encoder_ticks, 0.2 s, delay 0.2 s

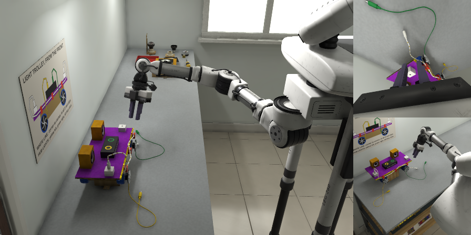R joints 70 98 -85 64 -67 88 119, 785 -327 177, 19 29 -94, -83 55 1, 24. Torso joints 640. Base. Camera 724 983 868, -8 -88 -47, -100 8 2
2850,3160,1084,2781,1284,3054,3407,24,640,0,0,2048

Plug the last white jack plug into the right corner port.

2821,3127,975,2771,1177,3013,3398,24,640,0,0,2048
